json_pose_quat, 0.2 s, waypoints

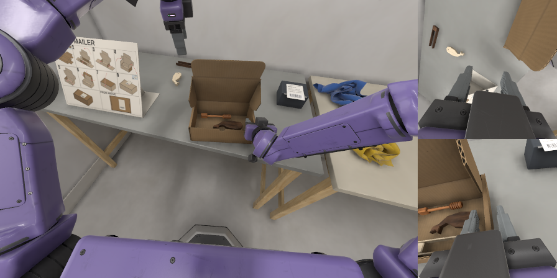R 538 -142 71, 88 0 -47, 0 -100 0, 36. L 630 124 314, 34 -1 -94, -93 -10 -34, 56. Base. Head 4 53. Camera 124 6 498, 60 4 -80, 7 -100 0
{"right": {"position": [0.538, -0.142, 0.071], "rotation": [0.002, -0.857, 0.001, -0.515], "gripper": 0.036}, "left": {"position": [0.630, 0.124, 0.314], "rotation": [0.113, -0.731, 0.660, -0.131], "gripper": 0.056}, "base": [0.000, 0.000, 0.000], "head": [0.068, 0.924]}

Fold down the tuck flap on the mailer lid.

{"right": {"position": [0.538, -0.143, 0.070], "rotation": [0.001, -0.857, 0.001, -0.515]}, "left": {"position": [0.633, 0.022, 0.312], "rotation": [0.123, -0.697, 0.695, -0.125]}, "base": [0.000, 0.000, -0.001]}
